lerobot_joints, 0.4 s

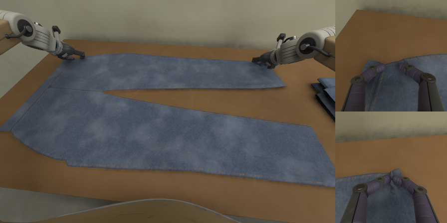R joints 94 28 -102 45 -39 -15 -154, 723 -383 813, 72 -13 -68, -18 -98 0, 0, tips 0 -9 142, 0 8 143. L joints 95 41 -99 42 -44 -6 -163, 674 520 815, 65 17 -74, 25 -97 0, 25, tips 0 22 145, 0 -19 145. Torso joints 352. Base. Head 6 54. Camera 111 8 1211, 58 6 -81, 10 -100 0
{"right_j1.pos": 93.5, "right_j2.pos": 27.7, "right_j3.pos": -101.9, "right_j4.pos": 45.4, "right_j5.pos": -38.6, "right_j6.pos": -14.9, "right_j7.pos": -153.8, "right_grip.pos": 0, "right_thumb_x.pos": 0.0, "right_thumb_y.pos": -8.5, "right_thumb_z.pos": 142.5, "right_index_x.pos": 0.0, "right_index_y.pos": 8.3, "right_index_z.pos": 142.5, "left_j1.pos": 94.8, "left_j2.pos": 40.9, "left_j3.pos": -98.9, "left_j4.pos": 42.3, "left_j5.pos": -43.9, "left_j6.pos": -6.1, "left_j7.pos": -163.5, "left_grip.pos": 20, "left_thumb_x.pos": 0.0, "left_thumb_y.pos": 22.4, "left_thumb_z.pos": 144.9, "left_index_x.pos": 0.0, "left_index_y.pos": -19.2, "left_index_z.pos": 145.4, "t1.pos": 352.4, "forward.pos": 0.0, "left.pos": 0.0, "turn_left.pos": 0.0, "pan.pos": 5.6, "tilt.pos": 54.4}

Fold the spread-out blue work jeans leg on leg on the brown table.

{"right_j1.pos": 93.3, "right_j2.pos": 27.4, "right_j3.pos": -102.0, "right_j4.pos": 44.8, "right_j5.pos": -38.6, "right_j6.pos": -14.5, "right_j7.pos": -153.9, "right_grip.pos": 0, "right_thumb_x.pos": 0.0, "right_thumb_y.pos": 15.6, "right_thumb_z.pos": 127.2, "right_index_x.pos": 0.0, "right_index_y.pos": -27.3, "right_index_z.pos": 118.1, "left_j1.pos": 94.5, "left_j2.pos": 40.0, "left_j3.pos": -99.0, "left_j4.pos": 41.8, "left_j5.pos": -44.0, "left_j6.pos": -6.2, "left_j7.pos": -163.3, "left_grip.pos": 0, "left_thumb_x.pos": 0.0, "left_thumb_y.pos": 7.8, "left_thumb_z.pos": 137.0, "left_index_x.pos": 0.0, "left_index_y.pos": 36.2, "left_index_z.pos": 115.1, "t1.pos": 351.9, "forward.pos": 0.0, "left.pos": 0.0, "turn_left.pos": 0.0, "pan.pos": 5.6, "tilt.pos": 54.3}
